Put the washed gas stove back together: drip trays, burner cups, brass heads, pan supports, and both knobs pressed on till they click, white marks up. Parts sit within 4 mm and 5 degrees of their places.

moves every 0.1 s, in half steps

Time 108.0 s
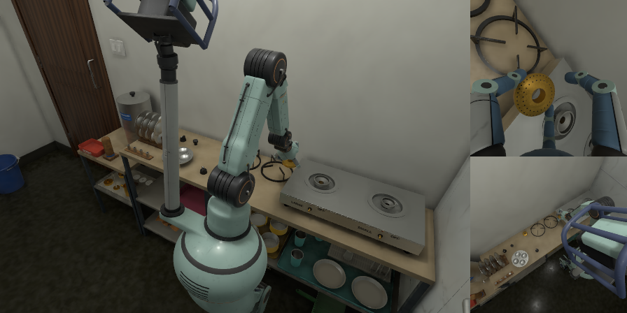C535 R571685514540577549591469473074t500452647i533519646m459526647e521558454

R594484442498528500500
R594484442500530500500
R594486442500530498500
R593490444498528498500
R574514456498520500500
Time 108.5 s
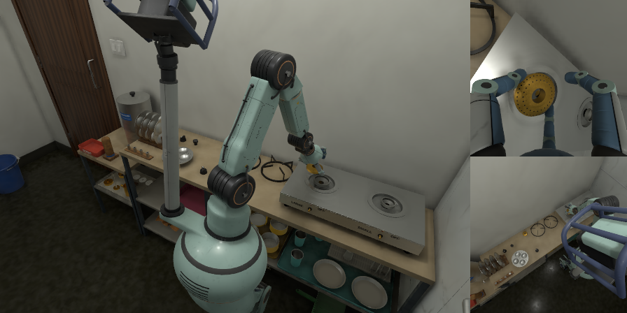C535 R597681498552577537581469450074t500452647i533519646m459526647e527558450

R551536470500514500500
R527540485
R508532495
R500518498
Rm507490499
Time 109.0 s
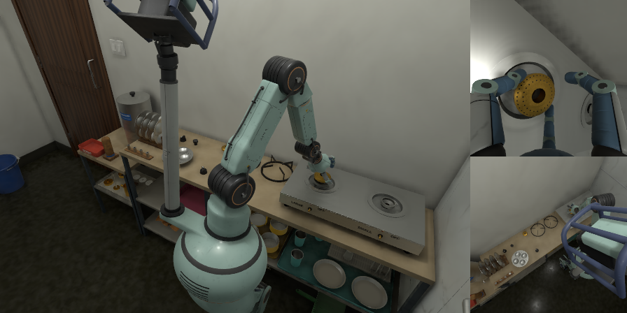C535 R604690493554577533578469445074t500452647i533519646m459526647e535563454

hold
hold
hold
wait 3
R502500498
R502502498
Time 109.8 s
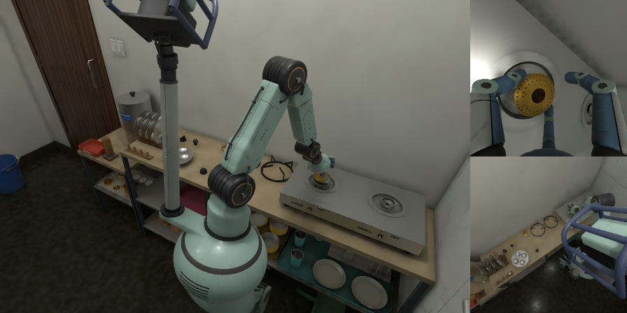C535 R604690493554577533578469445074t500452647i533519646m458525647e536563454

R502506500
R500510500
R498512500
R498512500
R500512500
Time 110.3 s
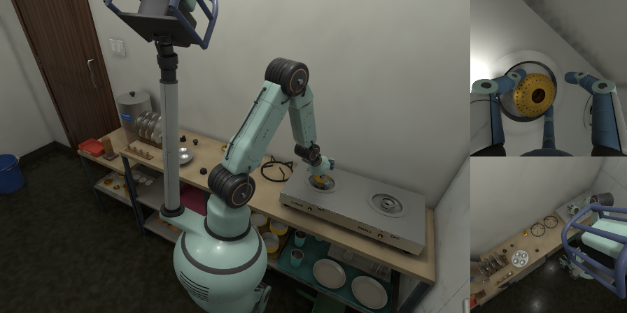C535 R604693493554577533578469445074t500452647i533519646m458525647e538565455

hold
hold
hold
R500502500t500506500m506493499
Rt500502500m502498500
Rt500499500i501501500m499500500
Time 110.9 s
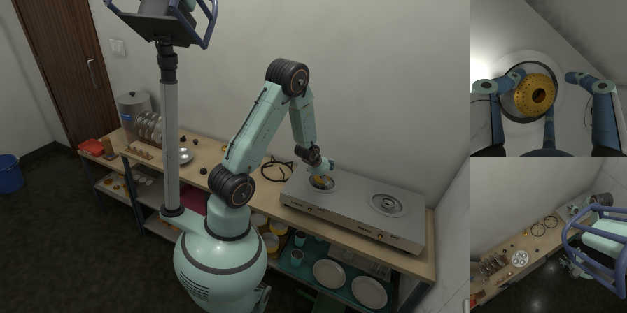C535 R604693493554577533578469446075t500451647i533519646m459526647e538565455

Rt500497500i503502500m496501500
Rt500495500i505503500m495502500
Rt500492500i513507501m492503500
Rt500496500m495501500
Rt500499500m499499500
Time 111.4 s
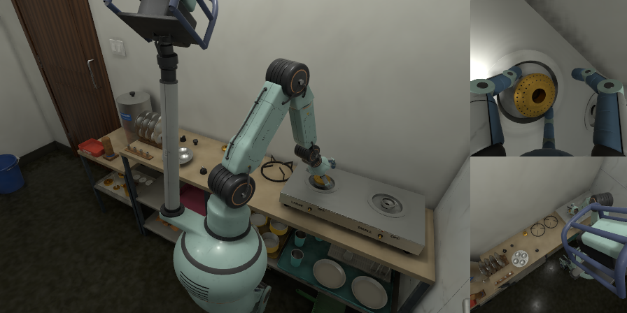C535 R604693493554577533578469445093t500444647i545525647m451529647e538565455

Rt500502500
hold
Ri501501500
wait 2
R496478498
R490456499t500504500i496498500m504498500
R471446513500494498500
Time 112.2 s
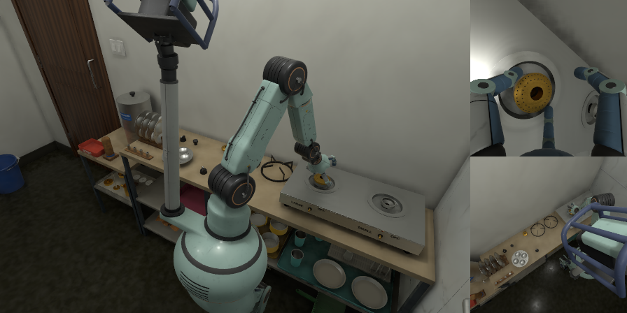C535 R603689493554577533578469446091t500446647i546527647m453527647e534562453

R451452531500486498500t500504500i496498500m504498500
R433476551500480500500i497498500m503498500
R420502565498476500500t500506499i492496499m508495499
R419516569498474498500t500502500i497498500m503498500
R417516571500472498500t500499500i502501500m499500500
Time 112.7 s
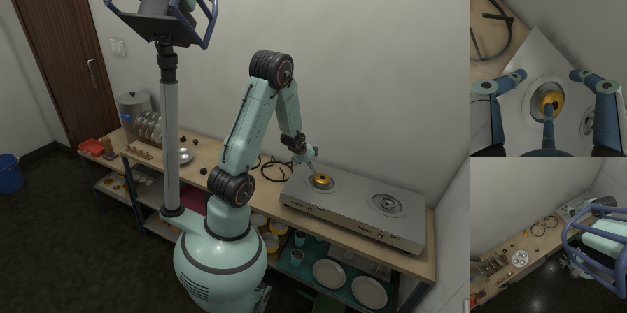C535 R585684507548577542586467461075t500453646i539523646m461523646e525559453

R417514573500472498500t500498500i504502500
R415514573500472498500t500499500
R417516571500472498500m499501500
R417516571500474498500
R417514571500474498500
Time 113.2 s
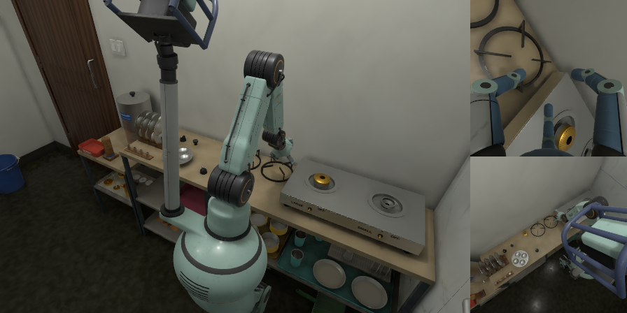C535 R562688527538576552592465484082t500451646i542525646m458524647e520561462

R417514571500474498500
R419514571500474498500
R419514571500474498500
R417514571500476498500
R417516569500478498500
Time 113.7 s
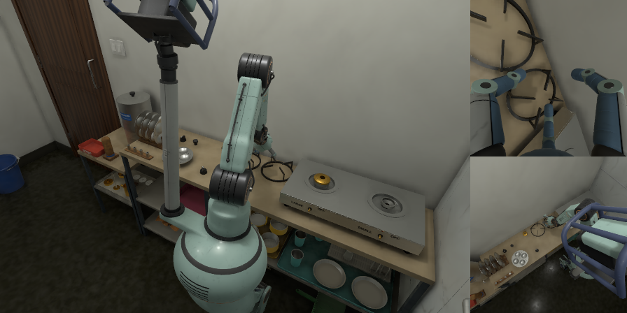C535 R539692546527576559592462506082t500451646i542525646m458524647e514566473

R417514569500478500500
R417514571500478500500
R419514571502478500500
R419516571502480500500
R419516569502482500500
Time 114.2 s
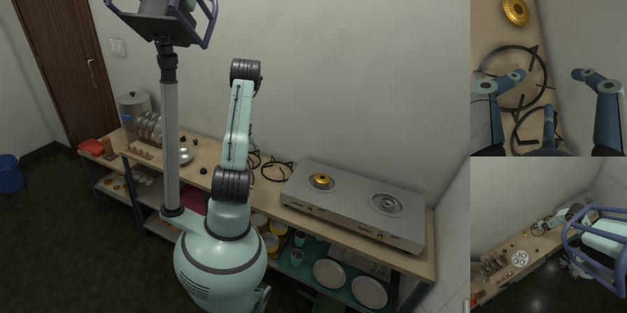C535 R517697566516576563589461524082t500451646i542525646m458524647e507573483

R417518571500482500500
R421520569500482502500
R423522566502482502500
R432522557502486502500
R443520548502490502500
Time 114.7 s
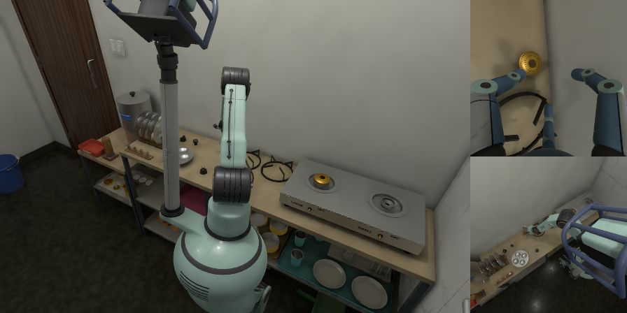C535 R495703584506576565584462537082t500451646i542525646m458524647e498584494

R460516536500492502500
R474510523500494502500
R489504511
hold
hold
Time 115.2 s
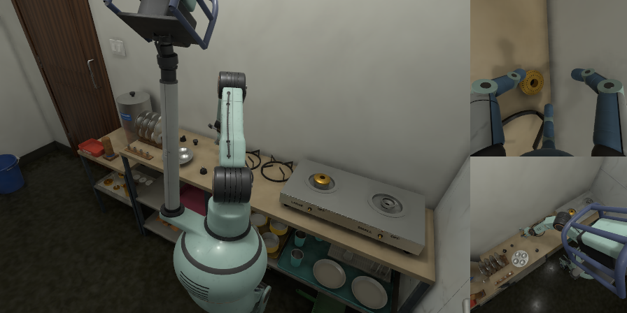C535 R489705590502575566583462541082t500451646i542525646m458524647e496588497

hold
R501518506
R501536512
R500550516
R500550516
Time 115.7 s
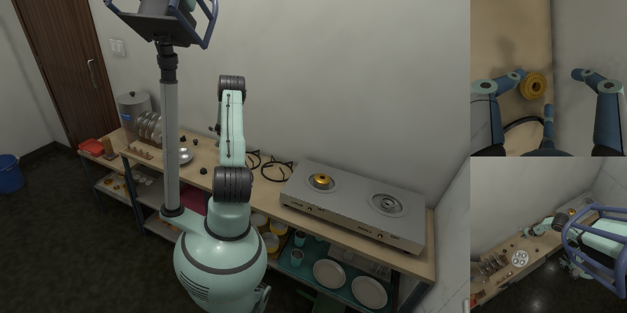C535 R489712592502576566583462541082t500451646i542525646m458524647e496593500

R501542512
R501530510
R501516506
Rt500505501i495497500m505497500
Rt500511501i490494500m510494500
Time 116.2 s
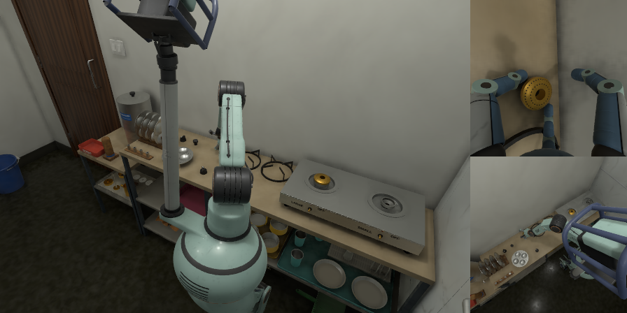C535 R489717594501576565583463541079t500454646i542524646m458524647e496599503

R502510502t500511501i490494500m510494500
R502508500502500496500t500501500i498499500m502499500
Rt500502499i496498499m506496498
R502506500t500504499i495497499m508494498
R502504500t500506499i493496498m509493498
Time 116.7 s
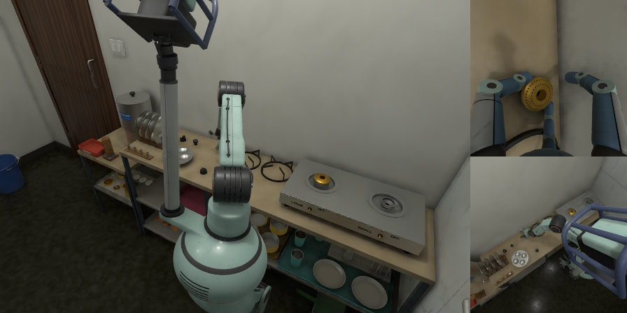C535 R489718594502575566583462541062t500462646i532519646m465521646e495599504

R502500500
R502492500
R502480500
R500472500
R500472498
